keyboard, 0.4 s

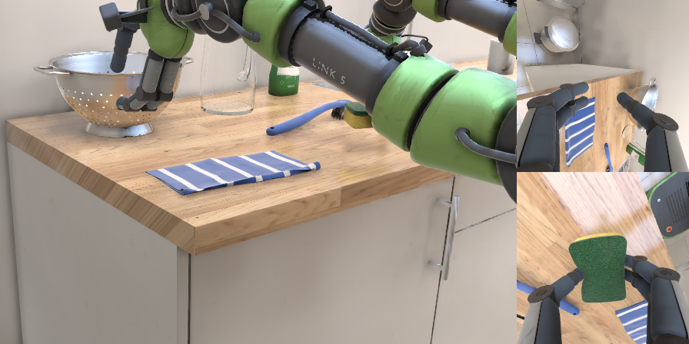R 216 266 1154, -1 100 0, 20 0 -98, 41, tips 0 -28 145, 12 30 146, -12 30 147. L -155 164 823, -50 74 46, -41 -67 63, 40, tips 0 29 145, 12 -28 146, -12 -27 146. Camera 332, 1 32 95, 100 -4 0

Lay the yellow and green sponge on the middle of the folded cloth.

R> r12 x12 thumb 0 -5 1 index 0 3 1 middle 0 2 1 L> x1
